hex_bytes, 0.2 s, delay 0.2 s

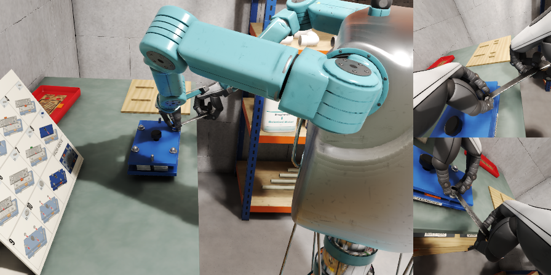R 28 571 1140, 0 100 1, -83 0 56, 0, tips 17 40 106, 19 52 108, 7 44 67. L -67 560 1076, 24 93 26, 58 8 -81, 16, tips 15 -31 125, 24 -62 126, 7 -62 125. Base. Camera 635, 2 49 87, 100 -5 0

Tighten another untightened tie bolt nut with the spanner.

8057C281C7FF80D865FF680080080080080080080080080081180E8087DD7E184FD91800800800800800800800800800800800800
